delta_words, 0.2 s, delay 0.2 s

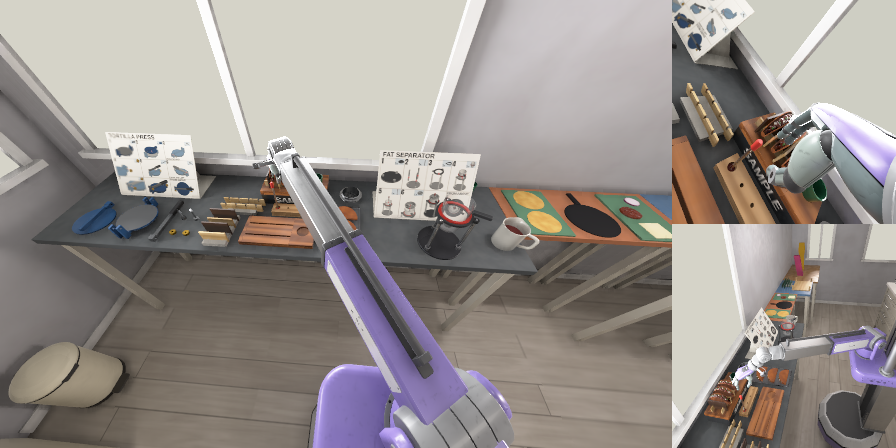R -241 560 766, -6 99 11, -40 -12 91, 42, tips 15 19 122, 24 76 123, 7 76 123, -9 32 78, -18 32 70. Base. Head 5 48. Camera 780, 0 74 67, 100 0 0

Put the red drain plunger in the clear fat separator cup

R left 36 down 3 away 9 tipnear 7 ccw 2 tipright 3t500500500i500500500m500499500r500500499l500500501 B500500500
